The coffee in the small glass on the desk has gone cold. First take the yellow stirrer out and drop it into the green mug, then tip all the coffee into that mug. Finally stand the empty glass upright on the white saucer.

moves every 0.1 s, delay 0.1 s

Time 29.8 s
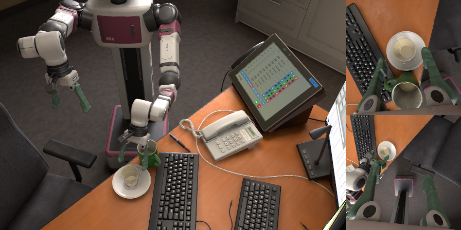C549 R420688421508597476405515528100e396662485 L464751412482586453407500536083e498723489

L506473516
L504481510
L502489505
L501496502
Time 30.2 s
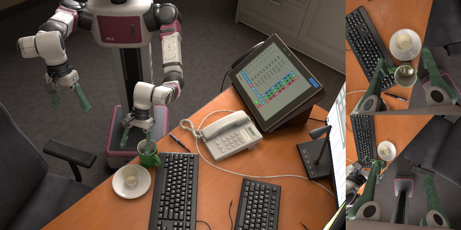C549 R420688421508597476405515528100e396662484 L466739419482586453407500536083e501722489

hold
hold
hold
hold
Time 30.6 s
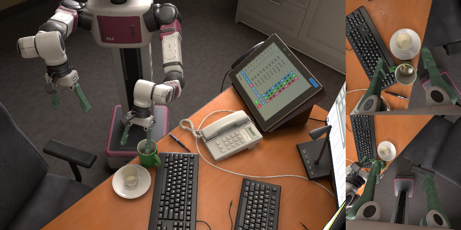C549 R420688421508597476405515528100e396662484 L466738419482587453407500536083e502722489

hold
hold
hold
hold
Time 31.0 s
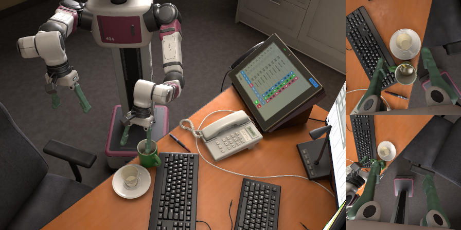C549 R420688421508597476405515528100e396662484 L466738419482587453407500536083e502722489

hold
hold
hold
hold
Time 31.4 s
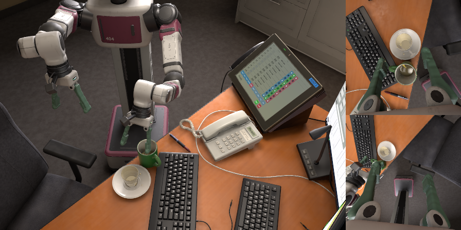C549 R420688421508597476405515528100e396662484 L466738419482587453407500536083e502722489

hold
hold
hold
hold
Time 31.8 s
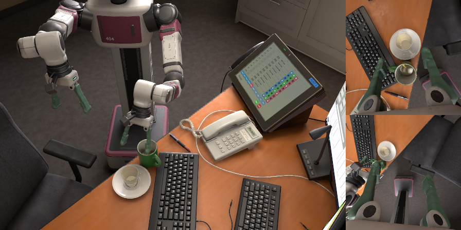C549 R420688421508597476405515528100e396662484 L466738419482587453407500536083e502722489

done
